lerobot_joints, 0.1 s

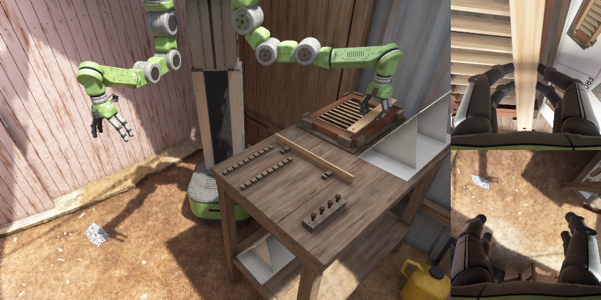R joints 15 5 73 38 113 156 16, 542 -320 140, 0 0 -100, 15 99 0, 126, tips 18 -74 147, 18 74 147, -18 74 147, -18 -74 147. L joints 71 37 45 15 138 121 -63, 267 749 91, -1 0 -100, 66 76 -1, 33, tips 18 24 146, 18 -25 146, -18 -25 146, -18 24 146. Torso joints 693. Base. Camera 1407 313 722, -79 -16 -59, -14 99 -7
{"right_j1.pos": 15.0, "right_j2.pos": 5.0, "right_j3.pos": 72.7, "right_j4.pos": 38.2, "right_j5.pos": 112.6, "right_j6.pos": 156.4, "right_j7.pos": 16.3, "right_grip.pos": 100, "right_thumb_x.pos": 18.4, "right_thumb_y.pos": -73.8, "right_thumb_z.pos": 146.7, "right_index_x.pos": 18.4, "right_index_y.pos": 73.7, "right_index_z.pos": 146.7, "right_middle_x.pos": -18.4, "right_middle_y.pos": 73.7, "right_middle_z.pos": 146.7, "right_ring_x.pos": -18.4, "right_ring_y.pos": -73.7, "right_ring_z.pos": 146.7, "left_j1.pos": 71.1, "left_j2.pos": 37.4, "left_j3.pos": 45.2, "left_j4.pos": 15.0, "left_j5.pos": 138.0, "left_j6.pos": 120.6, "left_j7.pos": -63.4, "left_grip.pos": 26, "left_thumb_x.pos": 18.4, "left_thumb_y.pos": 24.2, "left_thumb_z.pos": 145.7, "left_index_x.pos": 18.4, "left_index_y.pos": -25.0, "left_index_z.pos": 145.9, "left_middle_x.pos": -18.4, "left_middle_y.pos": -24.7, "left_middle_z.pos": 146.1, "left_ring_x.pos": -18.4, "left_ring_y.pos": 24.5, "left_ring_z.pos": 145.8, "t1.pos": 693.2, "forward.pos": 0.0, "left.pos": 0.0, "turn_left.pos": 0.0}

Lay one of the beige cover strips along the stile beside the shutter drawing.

{"right_j1.pos": 15.1, "right_j2.pos": 5.2, "right_j3.pos": 73.3, "right_j4.pos": 37.6, "right_j5.pos": 112.2, "right_j6.pos": 156.8, "right_j7.pos": 15.9, "right_grip.pos": 100, "right_thumb_x.pos": 18.4, "right_thumb_y.pos": -73.8, "right_thumb_z.pos": 146.7, "right_index_x.pos": 18.4, "right_index_y.pos": 73.6, "right_index_z.pos": 146.7, "right_middle_x.pos": -18.4, "right_middle_y.pos": 73.6, "right_middle_z.pos": 146.7, "right_ring_x.pos": -18.4, "right_ring_y.pos": -73.6, "right_ring_z.pos": 146.7, "left_j1.pos": 71.1, "left_j2.pos": 40.7, "left_j3.pos": 39.5, "left_j4.pos": 15.4, "left_j5.pos": 140.0, "left_j6.pos": 116.5, "left_j7.pos": -64.6, "left_grip.pos": 15, "left_thumb_x.pos": 18.4, "left_thumb_y.pos": -5.7, "left_thumb_z.pos": 132.3, "left_index_x.pos": 18.4, "left_index_y.pos": 16.4, "left_index_z.pos": 124.4, "left_middle_x.pos": -18.4, "left_middle_y.pos": 16.6, "left_middle_z.pos": 123.7, "left_ring_x.pos": -18.4, "left_ring_y.pos": -16.3, "left_ring_z.pos": 125.1, "t1.pos": 690.4, "forward.pos": 0.2, "left.pos": 0.1, "turn_left.pos": 0.0}
